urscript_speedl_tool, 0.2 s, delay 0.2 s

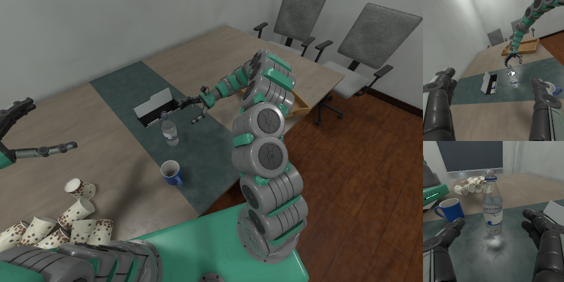R -113 580 572, -82 26 -51, -53 0 85, 100, tips 0 -59 145, 12 58 147, -12 58 147. L -418 331 282, 51 23 83, 71 44 -56, 126, tips 0 75 145, 12 -74 147, -12 -74 147. Camera 1481, 0 82 58, 100 0 0

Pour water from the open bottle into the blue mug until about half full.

speedl(in_tool([-0.051, -0.002, 0.102, 0.00, 0.00, 0.00]), a=5) # right
rq_move(80) # right
set_thumb([0.000, 0.020, 0.000]) # right
set_index([0.000, -0.041, 0.000]) # right
set_middle([0.000, -0.041, 0.000]) # right
speedl(in_tool([0.000, 0.000, 0.000, 0.00, 0.00, 0.00]), a=5) # left
rq_move(0) # left
set_thumb([0.000, 0.000, 0.000]) # left
set_index([0.000, 0.000, 0.000]) # left
set_middle([0.000, 0.000, 0.000]) # left
